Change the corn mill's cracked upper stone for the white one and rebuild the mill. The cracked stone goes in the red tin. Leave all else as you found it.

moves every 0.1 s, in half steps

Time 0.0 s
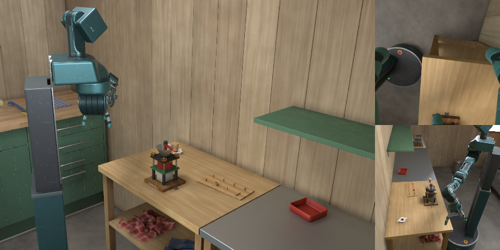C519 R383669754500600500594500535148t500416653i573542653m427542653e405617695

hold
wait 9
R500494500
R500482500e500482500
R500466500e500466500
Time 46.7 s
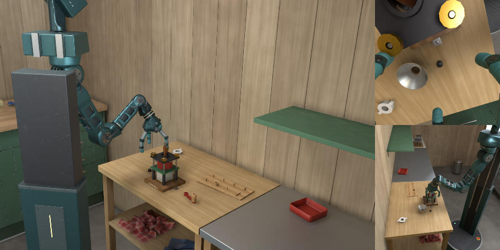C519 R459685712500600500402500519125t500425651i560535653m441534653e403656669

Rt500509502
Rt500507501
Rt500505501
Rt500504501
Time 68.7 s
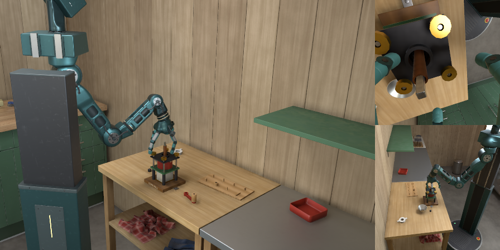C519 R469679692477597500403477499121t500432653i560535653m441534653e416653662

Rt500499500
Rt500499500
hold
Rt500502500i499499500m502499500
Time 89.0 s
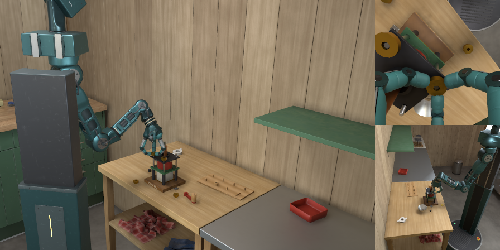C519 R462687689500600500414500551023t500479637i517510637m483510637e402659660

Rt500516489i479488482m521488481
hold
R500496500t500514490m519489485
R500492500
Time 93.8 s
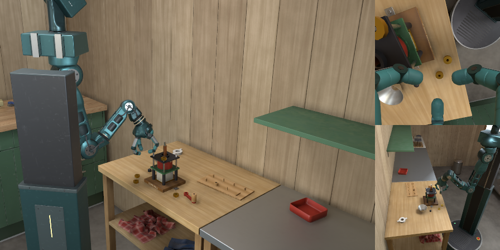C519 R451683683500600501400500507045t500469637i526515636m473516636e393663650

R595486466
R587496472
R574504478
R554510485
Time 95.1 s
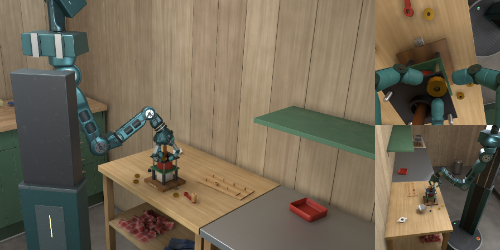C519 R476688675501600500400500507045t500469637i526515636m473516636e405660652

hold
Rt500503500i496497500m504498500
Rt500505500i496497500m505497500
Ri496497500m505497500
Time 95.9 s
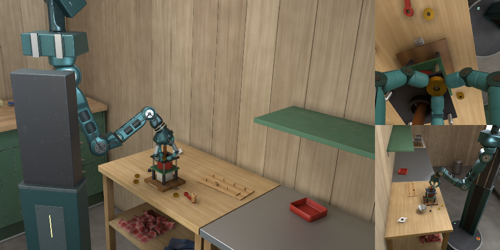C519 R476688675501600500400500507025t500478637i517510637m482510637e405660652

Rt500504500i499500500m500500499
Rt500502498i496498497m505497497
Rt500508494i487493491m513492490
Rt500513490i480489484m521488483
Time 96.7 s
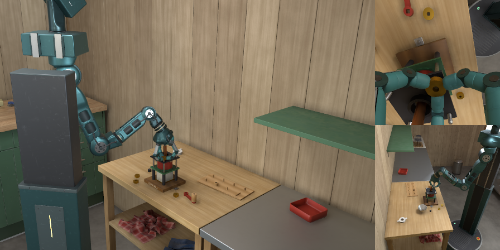C519 R476687675500600500400500507019t500480636i514508635m485509635e405660652

R502486499t500514490i482490486m519489485
R502480499t500511493i485492490m515491489
R500476500t500513492i484490488m517490487
R498480491500502500500t500515490i482489485m519489485
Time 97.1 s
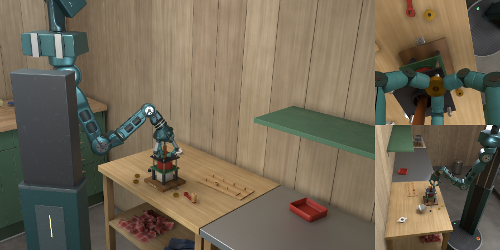C519 R476683675501600500400501507020t500480636i515508635m485509635e406659652

R495488473500508500500t500512492i485491489m516491489
R496498453500518503500t500511493i486492490m514492490
R500508436500528503500
R508518433500536500500
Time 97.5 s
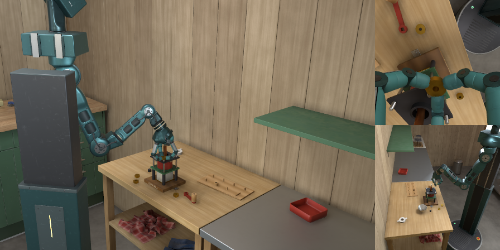C519 R476683666500600501402500519020t500480636i515508635m485509636e406660650

R517528440499540498500
R522538455500540500500m514491490
R522546470498538501500t500512492i485491489m515491489
R516552481497538500500t500513491i483490487m517489487
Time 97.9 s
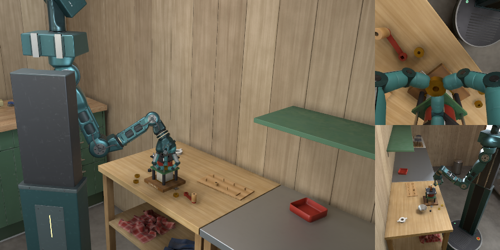C519 R480692655499600500413499549020t500480636i515508635m485509636e406660648

R511554488499540498500t500515489i482489485m519488484
R503556492500540500500t500516489i481488484m520488484
R499558493500538500500t500514490i483490486m518489486
R495562494499538498500t500515489i481488484m520488484
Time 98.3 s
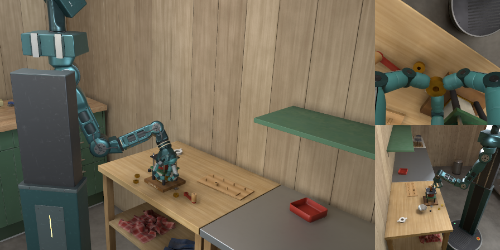C519 R481704653500600500431500572020t500480635i515508635m485509636e407660648

R489566494499538498500t500514490i482489486m518489485
R485570495500538500500t500511493i486492490m514491490
R482572494500534500500i486491489m515490489
R486566496500526500500t500513491i484490487m517489487
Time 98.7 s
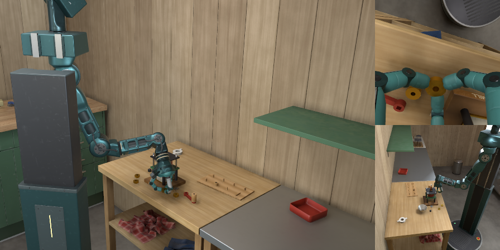C519 R478720652500600500452500588020t500480636i515508635m485509636e406660648

R492550497500514500500t500515489i482489485m519488484
R499530498t500516489i481488484m520488483
R500514500t500514490i482489486m518488485
Rt500511493i487491490m514491490
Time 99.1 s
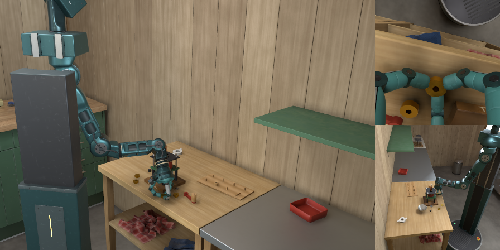C519 R477725652500600500455500589019t500480635i514508635m485509636e407659648

Rm514491490
Rm514491490
Rt500506496i492495495m508495495
Rt500501500i499499500m501499500
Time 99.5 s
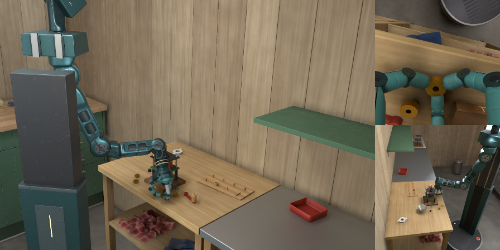C519 R477725652500600500455500589021t500479635i515509636m485509636e407659648

Rt500499500i501500500m500500499
Rt500499500m499500500
Rt500498499i501500499m499501499
Rt500498499i501501499m498501499
Rt500492500i508505500m492505500
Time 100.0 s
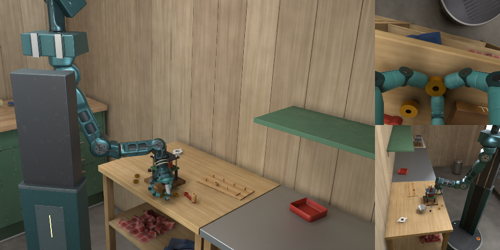C519 R477725652500600500455500589027t500476635i517510635m482510636e407659648

Rt500488504i513508502m488507502
Rt500492503i511506502m490506502
hold
Ri502501501
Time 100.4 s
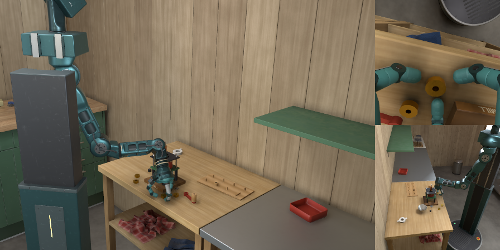C519 R477725652500600500455500589050t500467638i529517637m471517638e407659648

hold
R500490500
R500468500
R505444506500496500500
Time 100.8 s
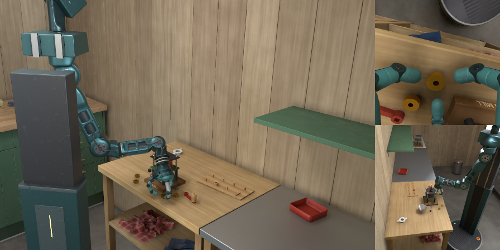C519 R477721652500600500455500589050t500467638i529517638m471517638e407660648

R515422514500490500500
R524408524500484500500
R529402533500482500500
R529404543500478500500
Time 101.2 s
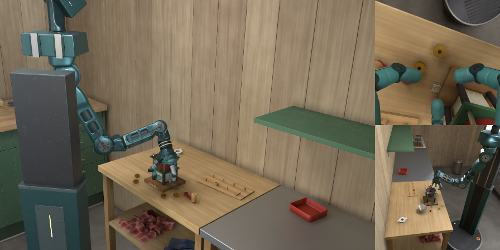C519 R482701658500600500445500583050t500467638i529517638m471517638e410658651

R526406552498474501500
R520408557498470501500
R515410561500468500500
R508414564501466502500
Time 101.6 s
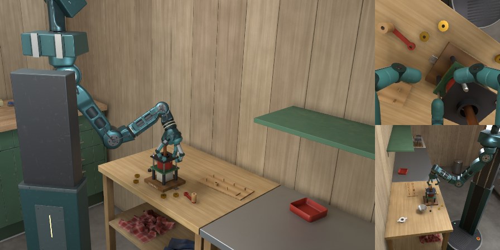C519 R487682670500600500428500569050t500467638i529517638m471517638e418653657

R501416565501464502500
R491426563500464500500
R480444560500468500500
R472468553500474500500
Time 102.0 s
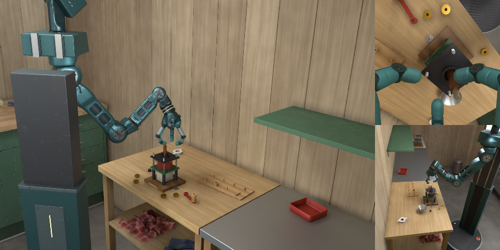C519 R485669682500600499414500551050t500467638i529517638m471517638e422649664

R467494542501478502500
R470524529501480502500
R472556519502480499500
R478576511502480499500
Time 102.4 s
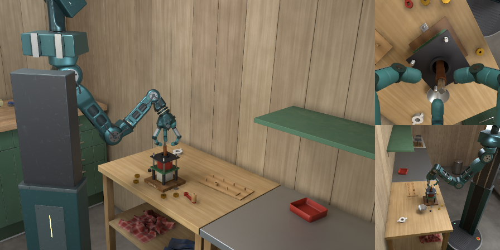C519 R478675689500600500406500535050t500467638i529517638m471517638e416652665

R485582505500482500500
R494572502500488500500
R498554501
R500532500
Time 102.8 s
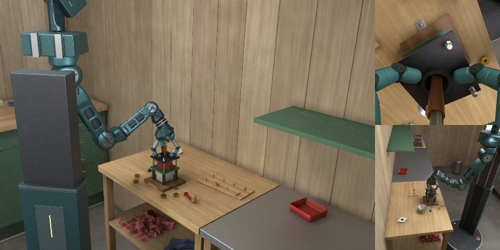C519 R476688689500600500404500528050t500467638i529517638m471517638e409656661

R499514498
hold
R500502500
hold
Rt500505499i496498499m505497499
hold
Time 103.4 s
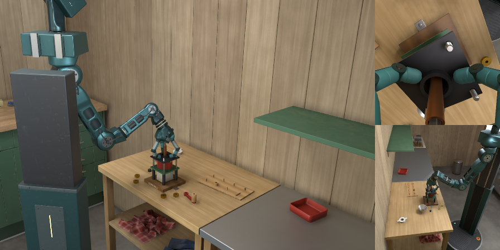C519 R476689689500600500404500529049t500468638i528516638m472516638e409657660

hold
Rt500497500i496497499m504498499
Rt500497500i498499499m502499499
Rt500502498i493496496m507496496
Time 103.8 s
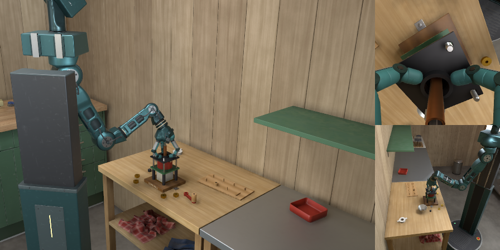C519 R476690689500600500404500529042t500468637i525514637m476514637e409657660

Rt500508497i489493493m511493493
Rt500509496i487493492m513492492
R502494499i488493493
R502482499t500508497
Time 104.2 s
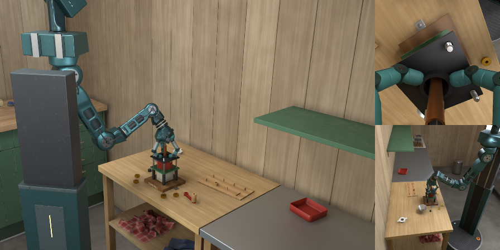C519 R476690689500600500404500529038t500470636i523513635m478513636e409657660

R500466500
R500454500
R500442500
R500426500
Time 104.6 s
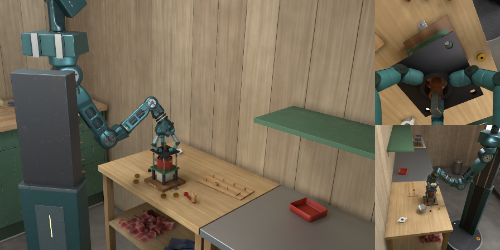C519 R477680689500600500404500529038t500470637i523513636m478513636e411655662

R500420500
R500432500
R493448504501498502500
R479462515501496502500
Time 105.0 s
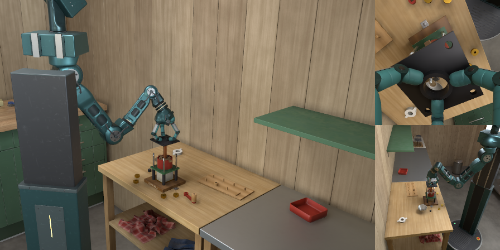C519 R476667690500600501404500528038t500470637i523513636m478513636e417651666

R461476531500494500500
R440486547498492501500
R426504556498490501500
R422524560500488500500
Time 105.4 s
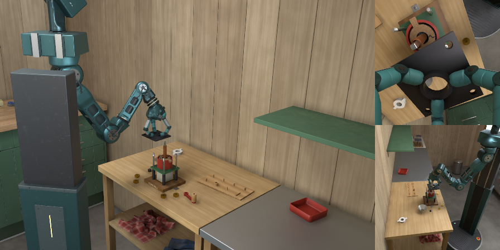C519 R465665699500600500403500523038t500470637i523513636m478513636e412652670

R424546555500484500500
R431562549500482500500
R439574545500482500500
R444582543501482502500
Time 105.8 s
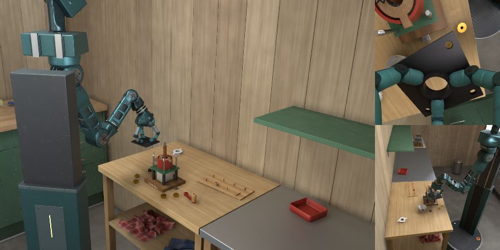C519 R449680711500600499400500509038t500470637i523513636m478513636e400657668

R447586540501482502500
R452588539501482502500t500509496i489493494m511494494
R456590538503482500500
R458590537502482499500
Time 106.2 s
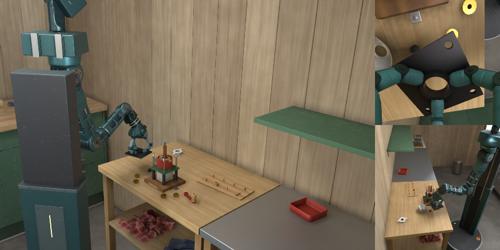C519 R439700719500600500400500496038t500470637i523513636m477513636e392660663

R459588535500484500500
R465584536500488500500
R469574532503490500500
R477560525503492500500
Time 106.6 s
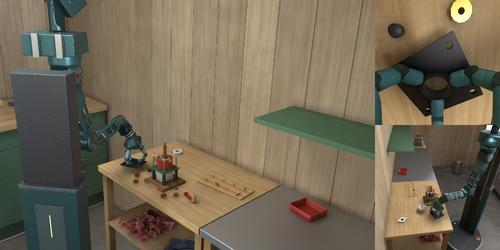C519 R432716726500600499401500487038t500470637i523513636m477513636e389661663

R485544516
R494532508
R500520503
R500508500
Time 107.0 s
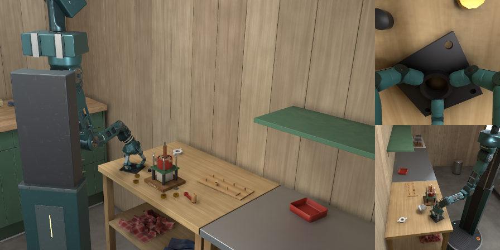C519 R430724728500600500401500486038t500470637i523513636m477513636e389660664

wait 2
R499500498t500505498i494496497m506496497
Rt500501500i499500500m501500500
Rt500499500i501500500m499500500
Rt500498500i501501500m499501500
Rt500498499i502501499m499501499
Rt500497500m498501499
Rt500496502i503502500m497502499
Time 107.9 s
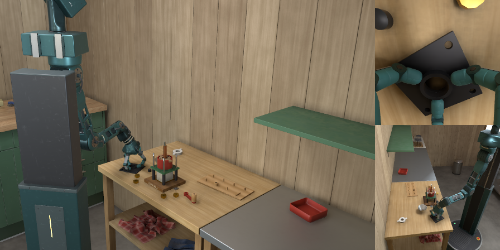C519 R430724728500600500401500486043t500468637i525515636m475514636e389660664

Rt500498502i503502502m496502502
hold
hold
R502498499
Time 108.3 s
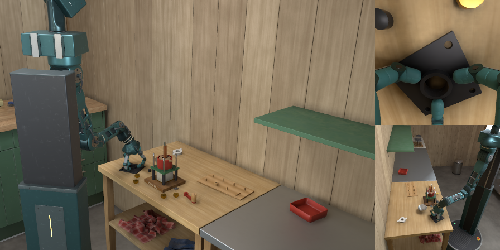C519 R430724728500600500401500486050t500466638i528516638m472516638e389660664

R502490499
R501478502t500499501
R500468503t500501500
R500472500
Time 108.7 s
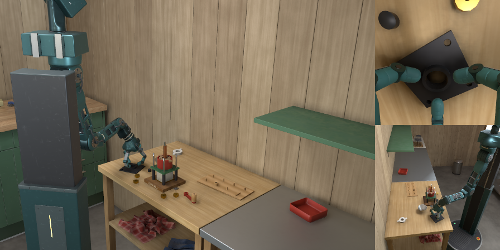C519 R430719728500600500401500486050t500466639i528516638m472516638e389661664

R500484500t500501499
R500496500
hold
hold
R510482496t500497505i505503507m495503507
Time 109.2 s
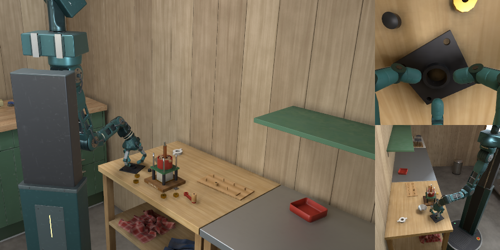C519 R430718728500600500401500486049t500466638i528516638m472516638e389661664

R522462489500502500500t500492513i507504513m493504513
R537442484500504500500t500487513i512507512m488507512
R548428479500506500500t500484508i515509508m485509508
R558420479500508500500t500482503i516509503m484509503
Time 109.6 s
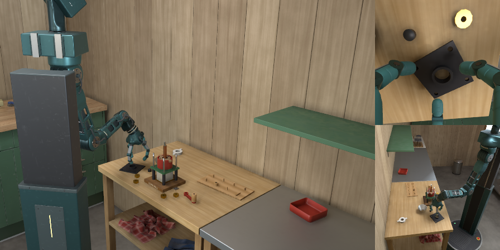C519 R437707725500600500401500488078t500453651i541524651m459524651e391660664

R561420476500512500500t500481501i517510501m483510501
R564422474500514500500t500483500i514508500m486508500
R568424468497516500500
R567428461497518500500m496502500
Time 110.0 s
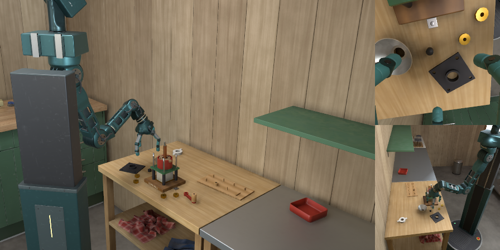C519 R451690719499600500400499498119t500432652i559534653m441534653e399657668

R567436452500520500500t500499500
R567446440500520500500
R563458429499522498500
R553476417499522498500
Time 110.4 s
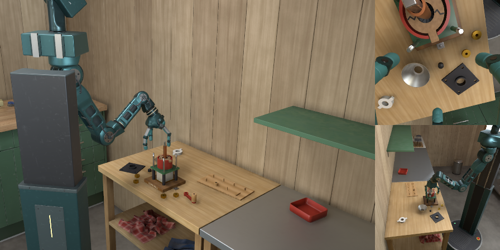C519 R465679707500600501401500513122t500431652i560535652m440535653e407654669

R542496411500520500500
R527510416498518501500
R515518426497514500500
R507518444499508498500
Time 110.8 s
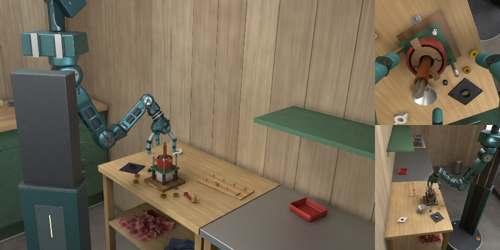C519 R471680689499600500403499526122t500431652i560535652m440535653e409656661

R500516460500506500500
R499508480
R500504494
hold
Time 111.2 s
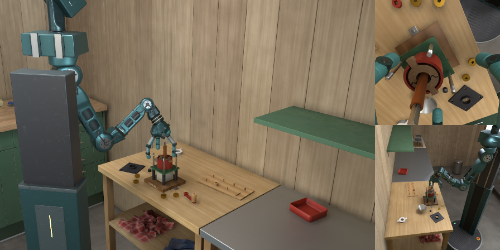C519 R472682684499600500404499529122t500431652i560535652m440535653e407658658

hold
hold
hold
R497518500499500498500
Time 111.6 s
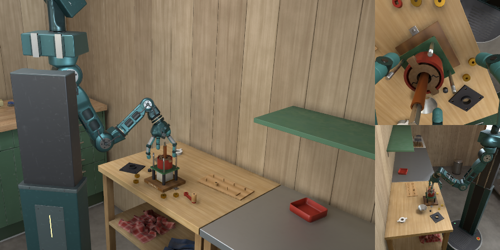C519 R472682684499600500404499529122t500431652i560535652m440535653e407658658

R497538500
R497542500
R499534498
R500520500500500497500
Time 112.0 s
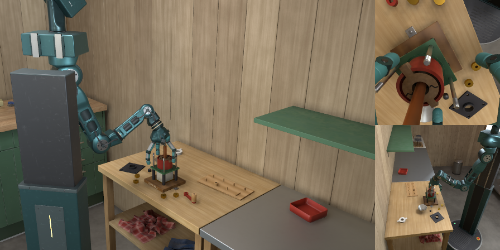C519 R471690684500600500404500528122t500431652i560535652m440535653e404659656

hold
hold
hold
Rt500507500i495497500m504498500
Rt500512500i490494500m509495500
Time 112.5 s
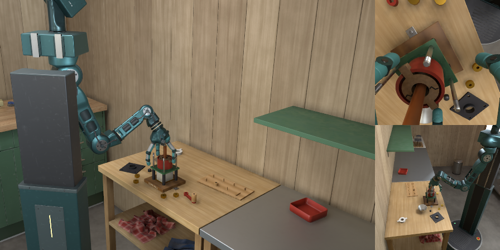C519 R471690684501600500404501528121t500431652i560535652m440535653e403659656

Rt500512500i490494500m510494500
Ri496497500m509495500
Rt500492500i496497500m499500500
Rt500499500i493496500m508496500
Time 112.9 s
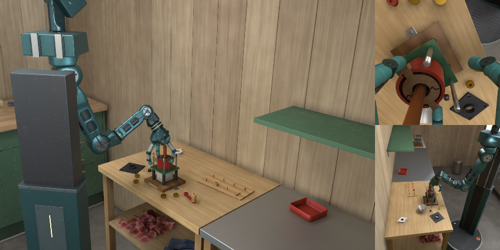C519 R471690684501600500404501528104t500439653i550529652m446531653e403659656

Rt500508501i484491499m516491500
Rt500520499i476486496m526485497
hold
Rt500521498i487492497m525486496
